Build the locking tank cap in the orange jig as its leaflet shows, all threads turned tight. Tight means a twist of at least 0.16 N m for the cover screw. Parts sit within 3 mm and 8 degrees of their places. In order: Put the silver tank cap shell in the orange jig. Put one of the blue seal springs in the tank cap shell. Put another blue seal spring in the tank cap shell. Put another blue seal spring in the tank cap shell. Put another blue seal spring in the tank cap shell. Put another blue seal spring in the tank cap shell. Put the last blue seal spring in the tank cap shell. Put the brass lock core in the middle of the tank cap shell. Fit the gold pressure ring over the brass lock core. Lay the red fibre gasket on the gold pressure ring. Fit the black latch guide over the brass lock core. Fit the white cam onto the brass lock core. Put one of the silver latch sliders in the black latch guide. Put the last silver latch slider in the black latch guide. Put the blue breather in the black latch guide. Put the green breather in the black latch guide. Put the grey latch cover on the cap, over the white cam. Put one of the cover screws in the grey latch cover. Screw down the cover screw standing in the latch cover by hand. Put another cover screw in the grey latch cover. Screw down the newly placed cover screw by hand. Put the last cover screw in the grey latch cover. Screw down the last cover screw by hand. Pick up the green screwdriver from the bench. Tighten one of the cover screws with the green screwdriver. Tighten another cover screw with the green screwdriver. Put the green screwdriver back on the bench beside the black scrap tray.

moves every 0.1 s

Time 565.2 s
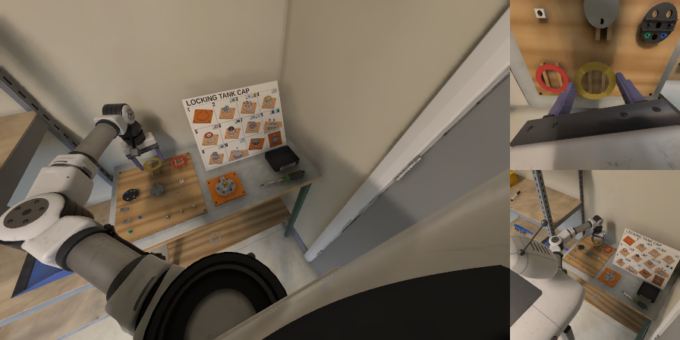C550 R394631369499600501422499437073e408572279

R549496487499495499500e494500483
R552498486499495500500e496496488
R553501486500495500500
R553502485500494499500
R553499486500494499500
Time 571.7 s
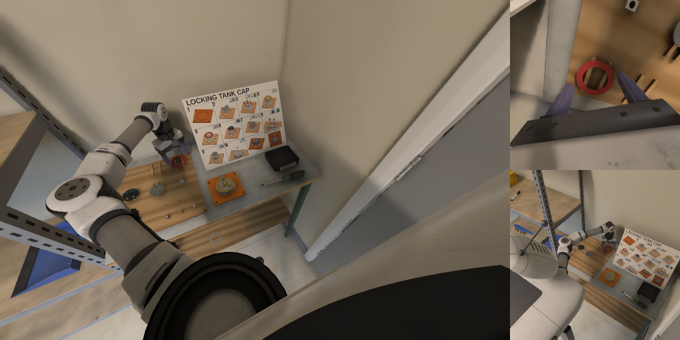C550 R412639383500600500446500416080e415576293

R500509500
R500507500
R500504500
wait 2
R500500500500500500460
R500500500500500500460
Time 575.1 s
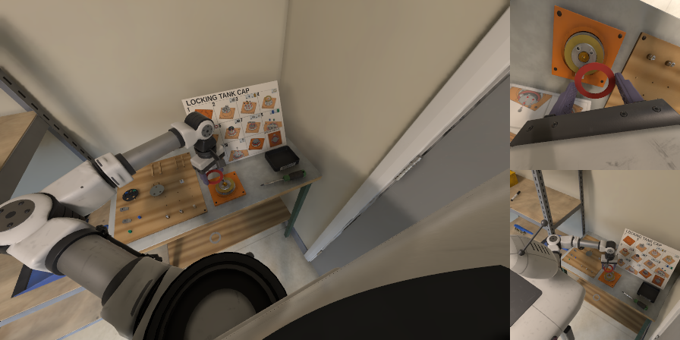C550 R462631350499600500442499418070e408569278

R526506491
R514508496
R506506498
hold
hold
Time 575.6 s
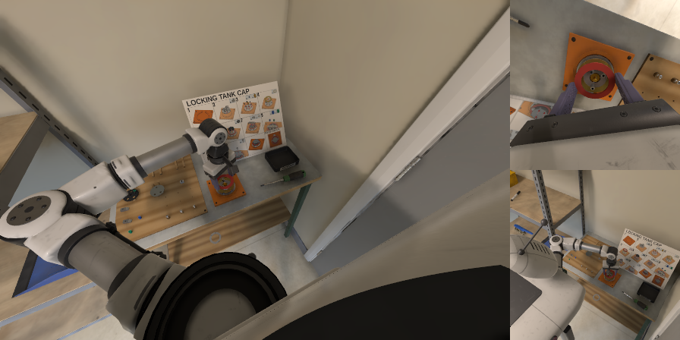C550 R470634348500600500442500419070e409572281

hold
hold
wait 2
R500506500
R500511500500500501500
R500513500
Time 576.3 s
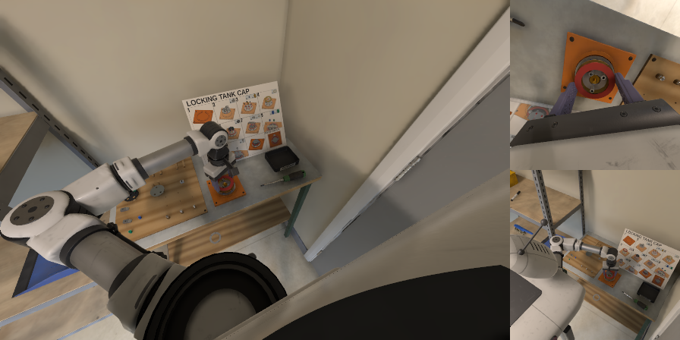C550 R469637348499600500442499419070e409573281

R500511500
R500507500
hold
R500501500
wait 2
R500501500499500500510
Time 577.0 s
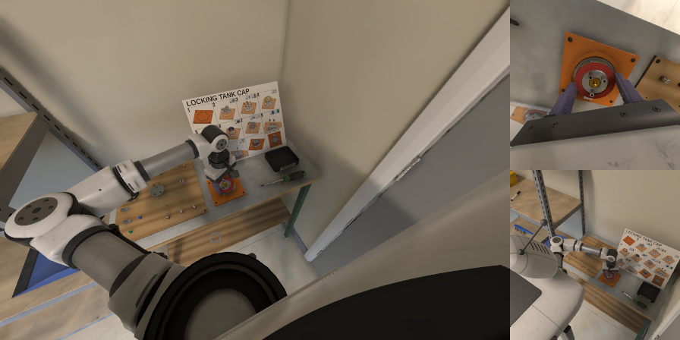C550 R469639348499600500442500419070e409575281

R500501500499500500508
hold
hold
R500500500
hold
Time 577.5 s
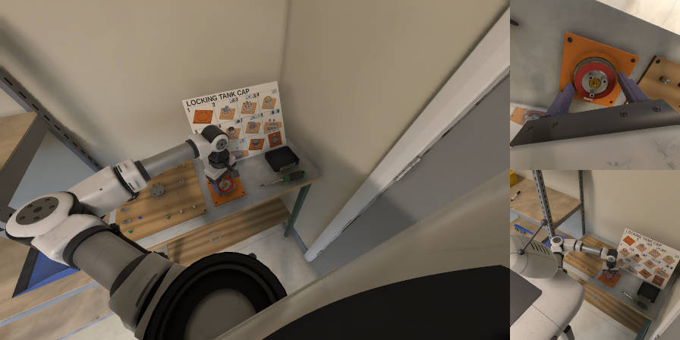C550 R469640348499600499442499419080e409575281

hold
hold
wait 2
R499492500
R496485500
R485482499
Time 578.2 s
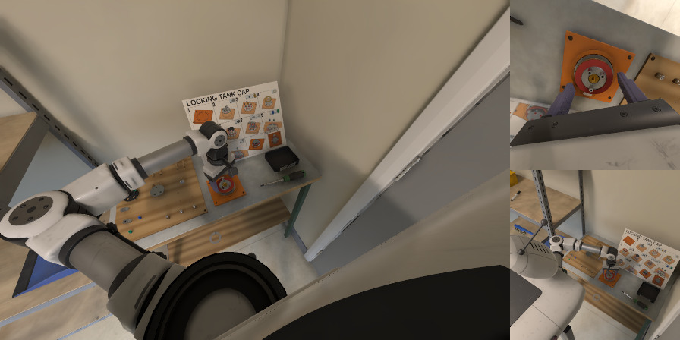C550 R468635348499600499442499419078e409573281

R472484497
R460489496
R453495495500500500487
R450498494
R450500494
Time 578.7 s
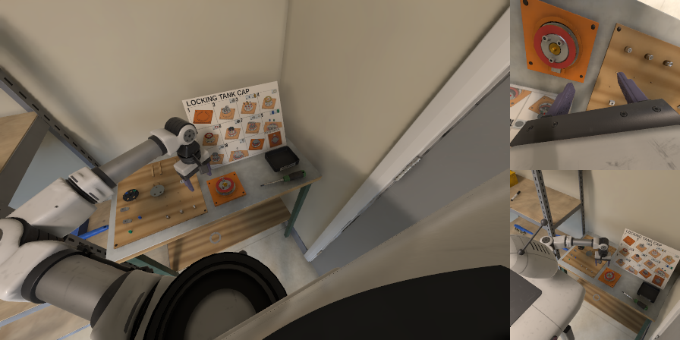C550 R445631345499600499442499419078e404570267

R450500495500500500500
R450500495
R449500495e497504480
R449500494
R450500494
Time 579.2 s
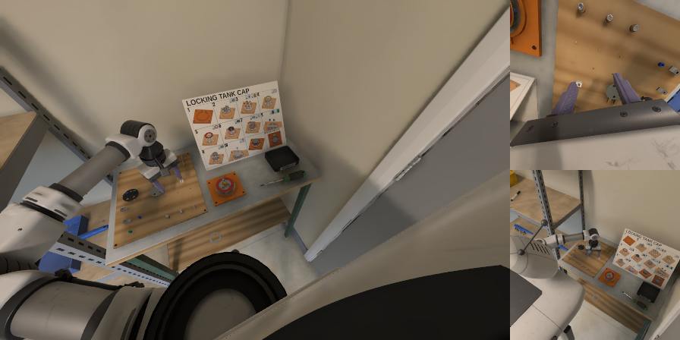C550 R418631342500600499442499419065e402571254

R450500495
R450500495500500500500
R450500495
R450501494
R451502494
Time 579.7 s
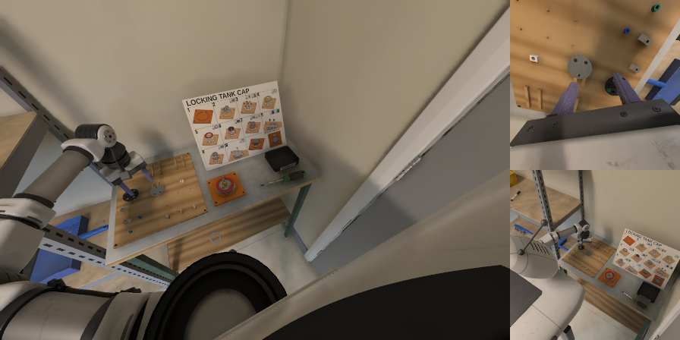C550 R391631340500600499442500419065e402572250

R456506495
R464511497
R478514498
R491513499
R498508500
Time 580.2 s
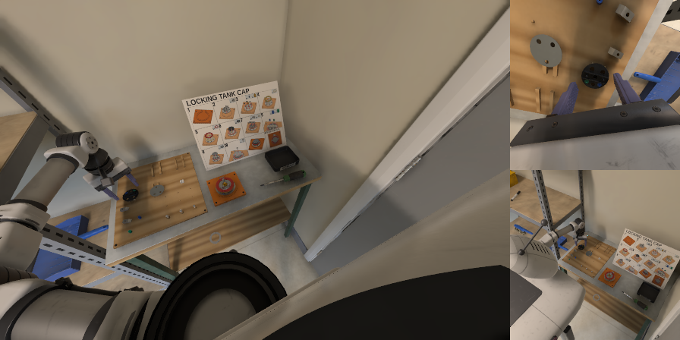C550 R378637338500600499442499419065e402575251

hold
hold
hold
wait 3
R500506500
R500512500
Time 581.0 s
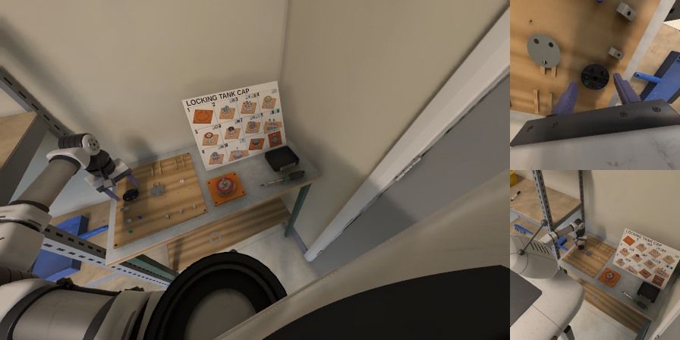C550 R378639338500600499442499419065e402575251

R500514500
R500511500
R500507500
hold
hold
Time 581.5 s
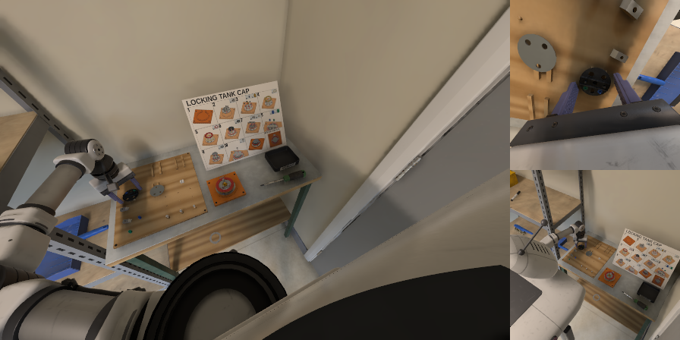C550 R378643338500600499442499419065e402578251

R500499500500499500460
R500499500500499500460
R500500500500500500460
R500500500500500500460
R500500500500500500490
R500500500500500500490
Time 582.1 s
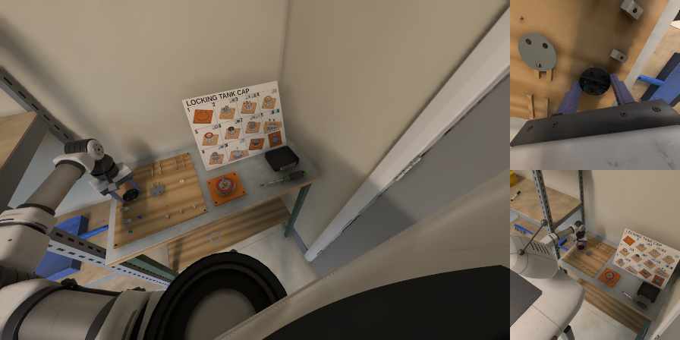C550 R378643338500600499443499418054e402578251

R500500500500500500490
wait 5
R500492500
R501484501
R507476501
R516474502
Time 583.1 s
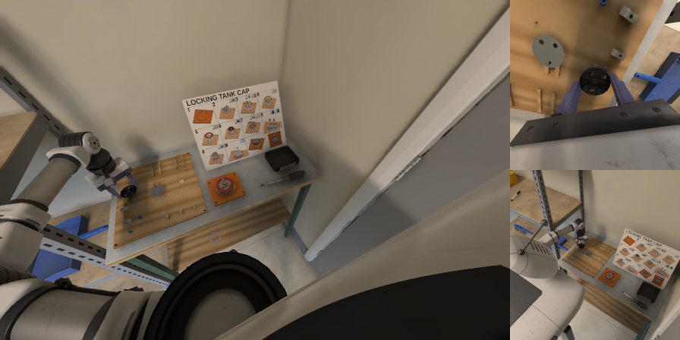C550 R380635339500600499443499418054e402574251

R529480503
R541489504e500498496
R548496505
R551499505
R552500506
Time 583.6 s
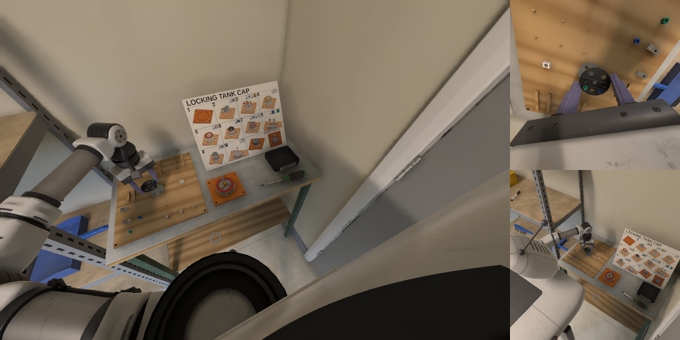C550 R403631341499600499443499418054e402572250

R552500506
R552500506
R552500506500501500500
R552500505
R552500505
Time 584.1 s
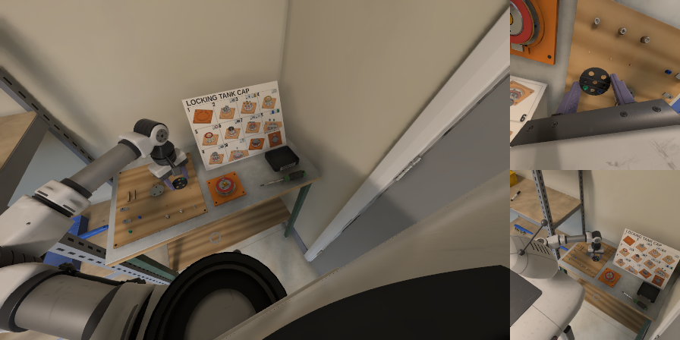C550 R431631344499600499442499419054e402570257

R552500506500500499500
R552500506
R552500506
R551500506e507502529
R547502505e509504530
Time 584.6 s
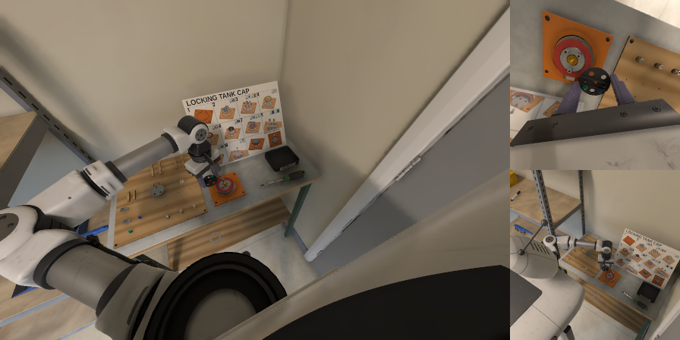C550 R459631347500600500442499419054e406570272

R541504504
R528506503
R515507502
R506506500
hold
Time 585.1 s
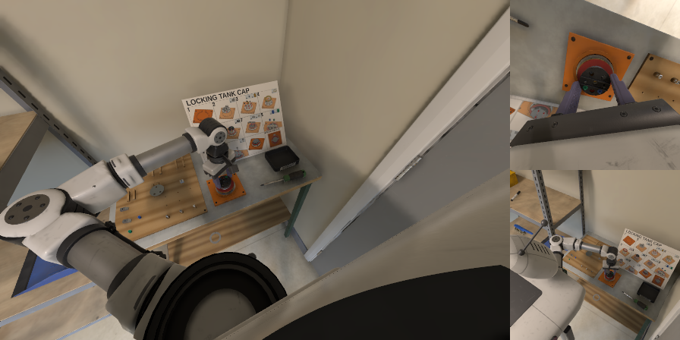C550 R470634348500600500442500419054e409571281

R500500500
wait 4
R500503500
R500506500501500501500
hold
R500501500500500501500
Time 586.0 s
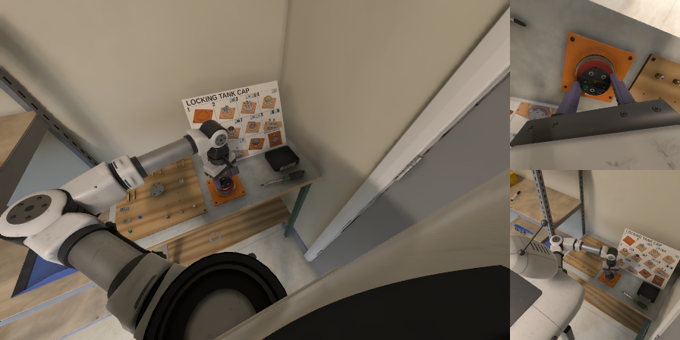C550 R469635348499600500442500419054e409572281

hold
R501500500
hold
R500500501
R499503501
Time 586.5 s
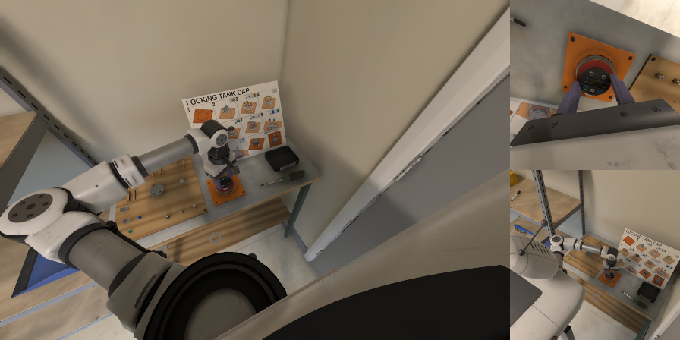C550 R470635348499600500442499419054e409572282

R499505500
R499507500
R500507500
hold
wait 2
R500500500500500500510
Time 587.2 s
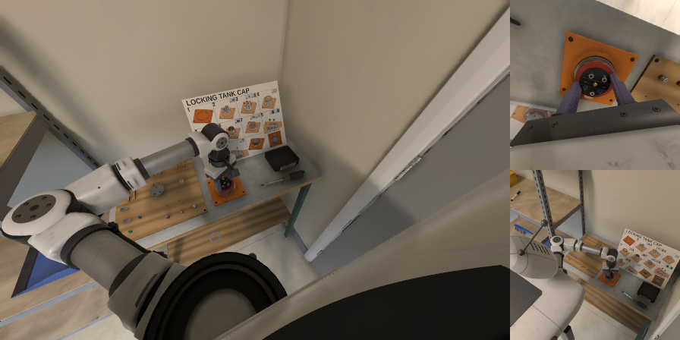C550 R469638348499600500442499419054e409573281

R500500500500500500507
hold
hold
hold
hold
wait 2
